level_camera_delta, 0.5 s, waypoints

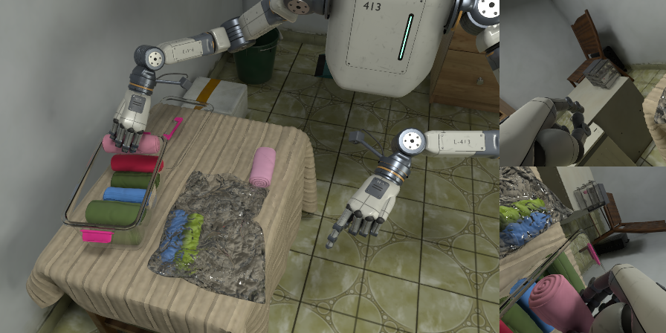R -321 750 811, -40 92 0, 0 0 -100, 26, tips 16 24 125, 21 65 126, 4 64 126, -13 60 122, -28 59 109. L 190 750 518, -21 94 -28, 60 35 71, 0, tips 32 -78 94, 29 -110 121, 5 -40 64, -10 -38 58, -22 -38 55. Camera 1458, -2 72 69, 100 2 0

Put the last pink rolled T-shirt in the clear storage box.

R473513486500513500486t499510498i500495499m500498500r500498499l500500500 L500500501t501500500i500500500m500500500r500500500l500501500
